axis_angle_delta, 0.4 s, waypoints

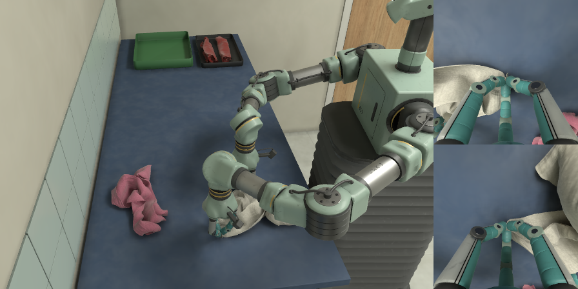R 477 76 15, 0 1 -100, 35 94 1, 1, tips 0 -5 147, 8 6 146, -8 7 147. L 554 270 17, 0 0 -100, 49 87 0, 0, tips 0 9 146, 6 -4 147, -6 -4 146. Base. Camera 559 990 874, 0 -80 -61, -100 0 0

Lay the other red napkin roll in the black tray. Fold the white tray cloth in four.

right position: 0.0 0.2 -0.3; rotation: -0.54 0.82 0.16 0.3; gripper: 5.0; thumb: 0.0 3.4 -2.7; index: -3.9 -2.4 -4.1; middle: 3.8 -2.4 -4.1
left position: -0.2 -0.2 -0.4; rotation: -0.06 1.00 0.00 0.3; gripper: 5.0; thumb: 0.0 -3.4 -2.6; index: -4.0 2.4 -4.4; middle: 3.7 2.2 -3.9
base: 0.0 0.0 0.0
